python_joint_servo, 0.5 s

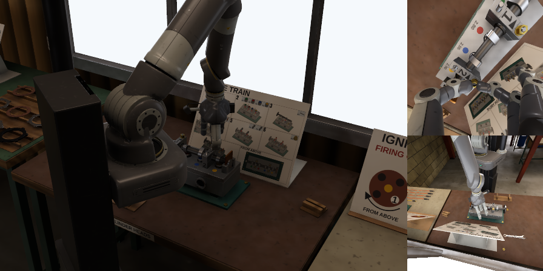R joints -9 41 30 120 -52 35 -3, 429 264 162, 0 -1 -100, 41 91 -1, 6, tips 0 -17 158, 30 95 176, 0 12 160, -30 100 175. Torso joints 932. Base. Camera -316 -1042 1078, 41 76 -51, 88 -47 0
arm.servo_j([-0.163, 0.723, 0.530, 2.092, -0.900, 0.609, -0.048])
arm.gripper.move(0.006)
arm.move_thumb(0.000, -0.017, 0.158)
arm.move_index(0.030, 0.095, 0.176)
arm.move_middle(0.000, 0.012, 0.160)
arm.move_ring(-0.030, 0.100, 0.175)
torso.move(0.932)
base.move(0.000, 0.000, 0.000)

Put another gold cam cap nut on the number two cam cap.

arm.servo_j([-0.228, 0.701, 0.452, 2.088, -0.786, 0.576, 0.283])
arm.gripper.move(0.000)
arm.move_thumb(0.000, -0.012, 0.155)
arm.move_index(0.030, 0.095, 0.177)
arm.move_middle(0.000, 0.004, 0.156)
arm.move_ring(-0.030, 0.099, 0.175)
